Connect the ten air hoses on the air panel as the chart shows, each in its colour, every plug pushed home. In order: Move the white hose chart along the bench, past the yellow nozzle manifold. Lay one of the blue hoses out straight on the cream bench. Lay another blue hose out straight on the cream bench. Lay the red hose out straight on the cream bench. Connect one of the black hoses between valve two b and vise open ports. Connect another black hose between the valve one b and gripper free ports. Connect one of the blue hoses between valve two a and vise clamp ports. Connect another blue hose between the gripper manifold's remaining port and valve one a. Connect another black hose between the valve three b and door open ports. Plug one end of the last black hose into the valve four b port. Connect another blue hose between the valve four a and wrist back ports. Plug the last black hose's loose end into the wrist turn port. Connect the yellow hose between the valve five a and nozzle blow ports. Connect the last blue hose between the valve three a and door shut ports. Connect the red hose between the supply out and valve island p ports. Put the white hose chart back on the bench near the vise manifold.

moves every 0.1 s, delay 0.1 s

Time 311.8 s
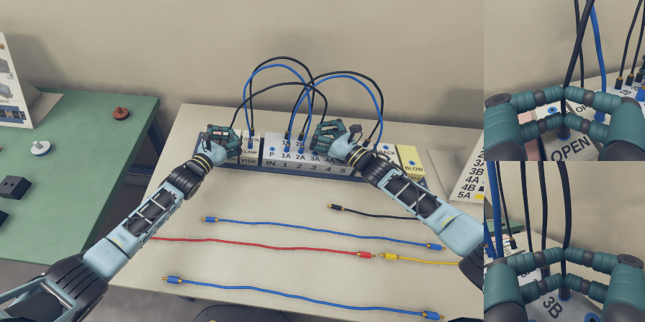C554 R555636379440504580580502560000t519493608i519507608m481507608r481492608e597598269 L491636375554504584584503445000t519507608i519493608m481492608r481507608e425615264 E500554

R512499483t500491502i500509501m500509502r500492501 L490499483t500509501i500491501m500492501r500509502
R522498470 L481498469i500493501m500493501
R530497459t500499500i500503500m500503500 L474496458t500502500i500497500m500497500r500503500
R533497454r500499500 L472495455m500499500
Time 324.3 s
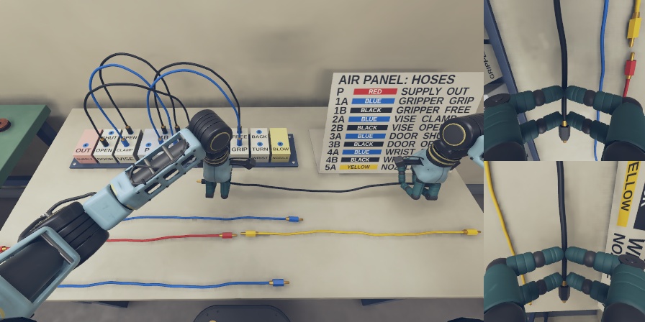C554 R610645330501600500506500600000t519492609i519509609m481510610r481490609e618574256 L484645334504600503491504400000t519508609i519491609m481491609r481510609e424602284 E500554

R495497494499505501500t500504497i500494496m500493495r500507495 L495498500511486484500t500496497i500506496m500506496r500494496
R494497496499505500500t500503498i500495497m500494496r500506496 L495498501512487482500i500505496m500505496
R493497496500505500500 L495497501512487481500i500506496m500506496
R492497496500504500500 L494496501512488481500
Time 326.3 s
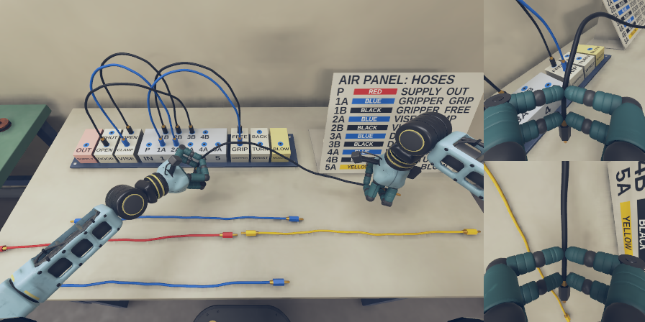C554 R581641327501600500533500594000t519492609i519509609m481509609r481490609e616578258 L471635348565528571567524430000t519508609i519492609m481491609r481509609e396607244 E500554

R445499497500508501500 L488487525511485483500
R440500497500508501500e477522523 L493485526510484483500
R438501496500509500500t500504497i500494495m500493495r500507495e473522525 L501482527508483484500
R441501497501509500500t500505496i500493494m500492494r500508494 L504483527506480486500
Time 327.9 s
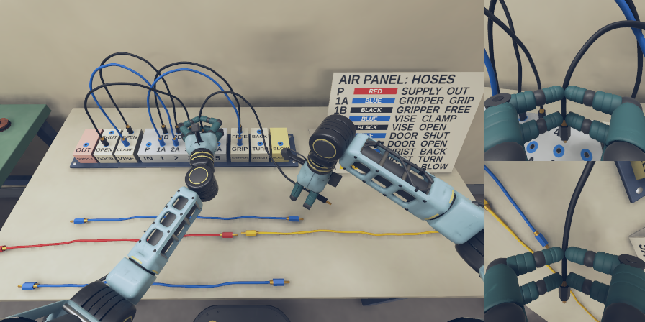C554 R540642325500600500557500582000t519492609i519509609m481510609r481490609e596594274 L468626379488505599599496512000t519508609i519492609m481491609r481509609e437619255 E500554

L494506537
L496504525500500500500
L497502513
hold
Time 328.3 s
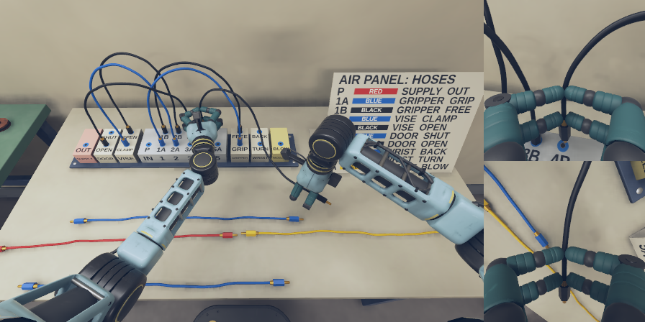C554 R540642325500600500557500582000t519492609i519509609m481510609r481490609e596594274 L467628390487505599599496513000t519508609i519492609m481491609r481509609e441615266 E500554

Lt500495496i500507495m500508495r500492495
Lt500497498i500504497m500505497r500495497
hold
L501500499500500502500
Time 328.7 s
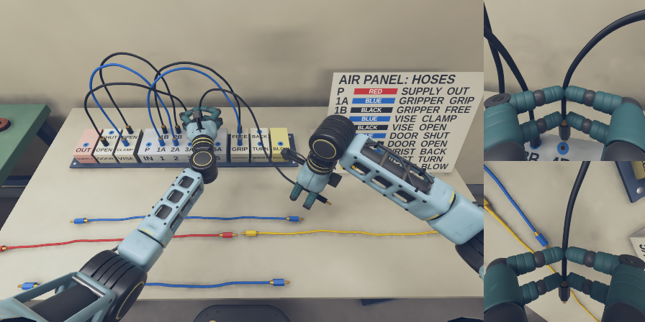C554 R540642325500600500557500582000t519492609i519509609m481510609r481490609e596594274 L467628390487505599599496513000t519508609i519492609m481491609r481509609e441615267 E500554

L502502499500500507500
L503504498500500510500
L502506498
L501506498500501505500
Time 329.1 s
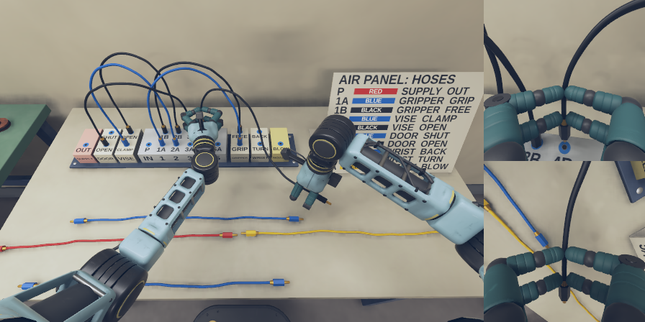C554 R540642325500600500557500582000t519492609i519509609m481509609r481490609e596594274 L468629390487504599599503513000t519508609i519492609m481490609r481509609e441615268 E500554

L500506499
L499504499
hold
L499501499
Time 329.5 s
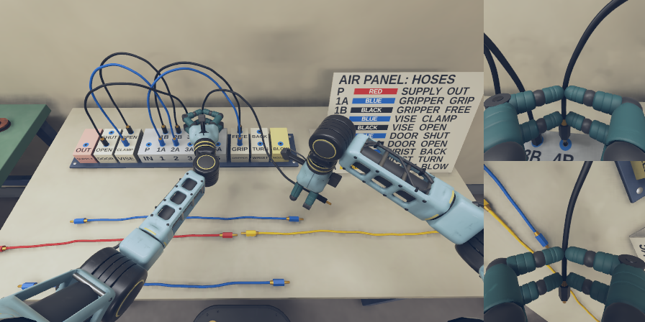C554 R540642325500600500557500582000t519492609i519509609m481509609r481490609e596594274 L468631390487504599599506512000t519508609i519492609m481490609r481509609e441614268 E500554

hold
L500500499
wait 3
L500501499
L500503499
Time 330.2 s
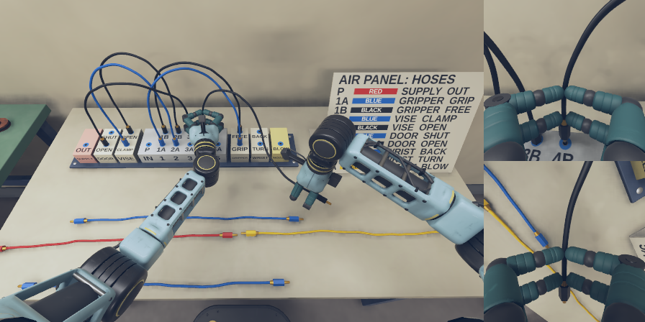C554 R540642325500600500557500582000t519492609i519509609m481509609r481490609e596594274 L468632390487504599599506512000t519508609i519492609m481490609r481509609e441614268 E500554

L500505499
L499506499
L499508499
L499507499
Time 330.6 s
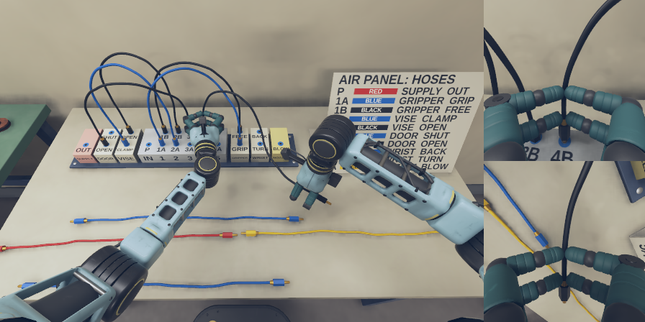C554 R540642325500600500557500582000t519492609i519509609m481509609r481490609e596594274 L468633390487503599599506512000t519508609i519492609m481490609r481509609e441614269 E500554

Lt500496497i500506496m500507495r500494495
Lt500495496i500507495m500508494r500492494
Lt500494496i500508495m500509494r500491494
Lt500494495i500509493m500510493r500490493
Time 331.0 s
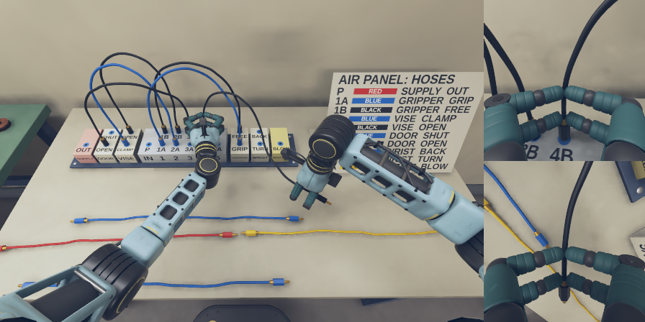C554 R540642325500600500557500582000t519492609i519509609m481509609r481490609e596594274 L468634391487504599599506512000t519508609i519492609m481491609r481509609e441614270 E500554

Lt500493495i500510493m500511492r500490492
L499502498t500489491i500515487m500516486r500484486
L498504498t500485485i500521478m500522477r500478477
L498506498t500484484i500522476m500522475r500478475
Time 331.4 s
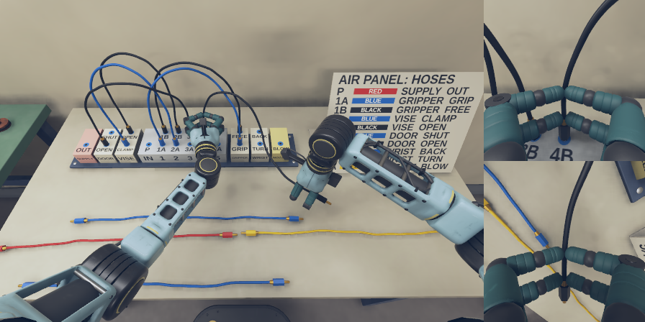C554 R540642325500600500557500582000t519492609i519509609m481509609r481490609e596594274 L468634391487504599599506512000t519507609i519493608m481491609r481509609e441614270 E500554

L498510498r500478476
L498513498t500486487i500520480m500521479r500480479
L498515498t500487488i500518482m500519482r500482483
L498516499t500489490i500516485m500516485r500484486
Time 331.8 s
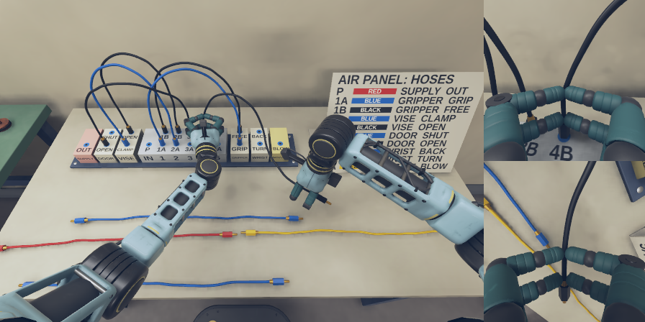C554 R540642326500600500557500582000t519492609i519509609m481509609r481490609e596594275 L468636391487503599599506512000t519507608i519493608m481492608r481507608e441614271 E500554

L498514500t500490492i500514488m500515488r500486488
R499500501 L498512501t500491493i500512490m500513490r500488490
L498512502t500493495i500509493m500510493r500491493
L498509502t500495496i500507495m500507495r500494495
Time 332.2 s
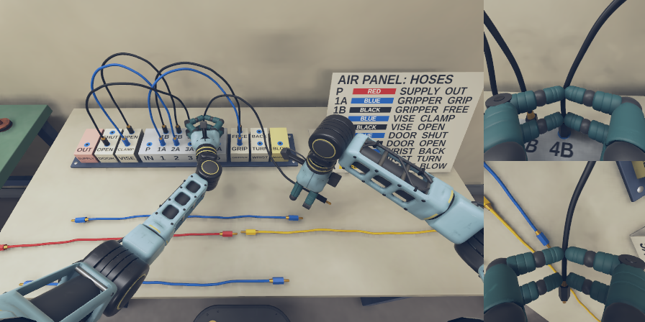C554 R540642326500600500557500582000t519492609i519509609m481509609r481490609e596594276 L468637392487503599599506512000t519507609i519493608m481491608r481507608e441613273 E500554

L498502501t500497498i500504497m500505497r500497498
L498498500i500503498m500504498r500498499
hold
L498498499
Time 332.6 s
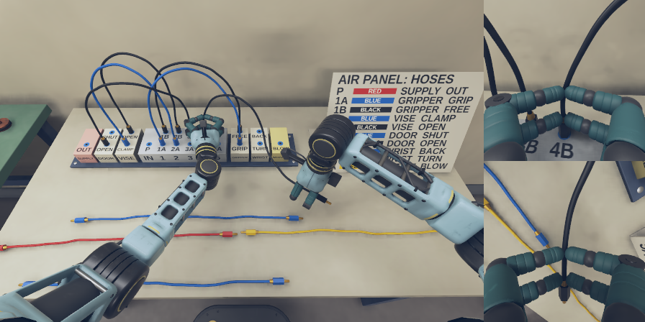C554 R540642326500600500557500582000t519492609i519509609m481509609r481490609e596594275 L468636391488505599599506512000t519508609i519493608m481490609r481508608e442614271 E500554

hold
hold
hold
hold
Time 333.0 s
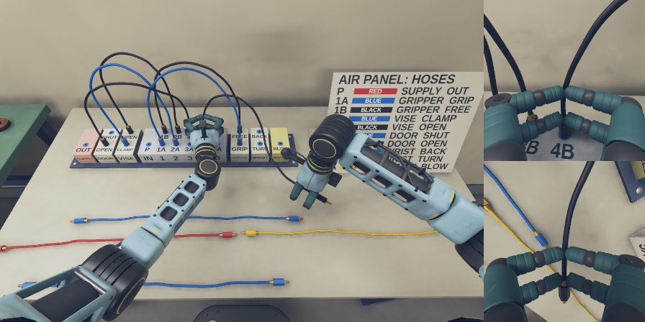C554 R540642325500600500557500582000t519492609i519509609m481509609r481490609e596594274 L468636390487504599599506512000t519508609i519492609m481491609r481508608e441614269 E500554

L499500498t500499498i500501498m500502498r500499499
Lt500504500i500496500m500498500r500504501
L500499495t500507500i500493500m500494500r500507501
L502499480t500507500i500493501m500493501r500507501e494507485
L505497463e491513469
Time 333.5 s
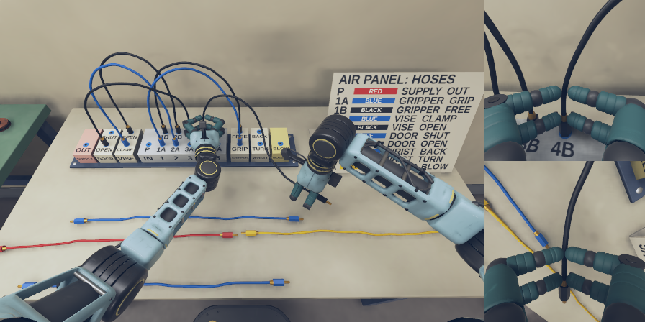C554 R540642325500600500557500582000t519492609i519509609m481509609r481490609e596594274 L468636389487504599599506512008t519513609i519488609m481488609r481512609e441614269 E500554

L506498448m500498500
L507497443i500499500
L507497441
L507497445
